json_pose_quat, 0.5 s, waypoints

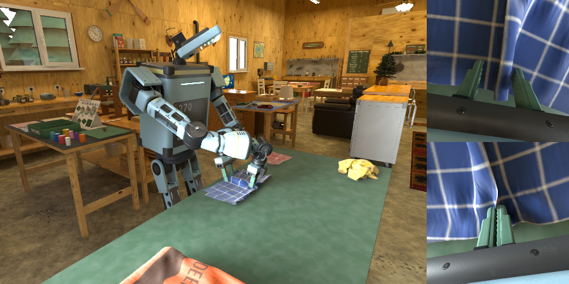R 454 7 821, -23 0 -97, -3 100 0, 2. L 323 3 824, 29 1 -96, 2 -100 0, 42. Base. Camera 989 -977 1374, -59 75 -29, 79 61 -2
{"right": {"position": [0.454, 0.007, 0.821], "rotation": [0.115, 0.014, -0.993, -0.001], "gripper": 0.002}, "left": {"position": [0.323, 0.003, 0.824], "rotation": [0.002, -0.989, -0.010, -0.145], "gripper": 0.042}, "base": [0.000, 0.000, 0.000]}

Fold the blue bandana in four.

{"right": {"rotation": [0.111, 0.016, -0.994, 0.000]}, "left": {"position": [0.325, 0.002, 0.820], "rotation": [0.000, -0.989, -0.014, -0.145], "gripper": 0.029}, "base": [-0.001, 0.000, 0.000]}
